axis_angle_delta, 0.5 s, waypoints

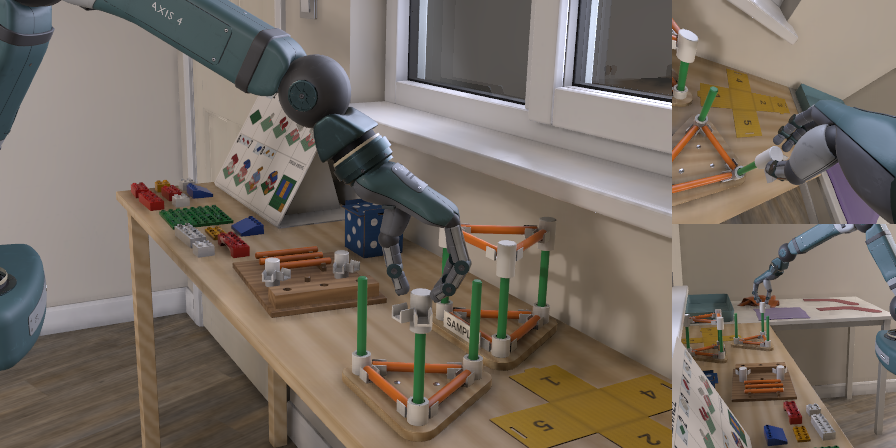R 584 -311 927, 2 -1 -100, 85 -53 2, 24, tips 15 26 124, 24 65 125, 6 65 125. Base. Camera 285 -1147 1248, 23 93 -28, 97 -24 0

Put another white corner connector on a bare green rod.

position: 0.5 6.2 2.6; rotation: 0.02 0.07 1.00 5.6; gripper: 3.7; thumb: 0.0 -0.5 0.0; index: 0.0 0.7 0.0; middle: 0.0 0.8 0.0
base: 0.0 0.0 0.0
